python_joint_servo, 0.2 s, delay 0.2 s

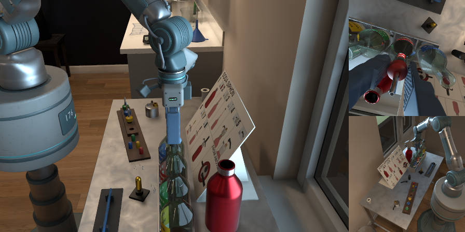R joints 30 40 91 0 48 -34, 550 -302 271, 0 -1 -100, -8 100 -1, 29. Torso joints 307. Base. Camera 582 -978 707, -4 87 -50, 100 3 -1
arm.servo_j([0.524, 0.701, 1.592, -0.009, 0.841, -0.595])
arm.gripper.move(0.029)
torso.move(0.307)
base.move(0.000, 0.000, 0.000)

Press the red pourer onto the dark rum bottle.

arm.servo_j([0.527, 0.715, 1.589, 0.004, 0.844, -0.609])
arm.gripper.move(0.000)
torso.move(0.306)
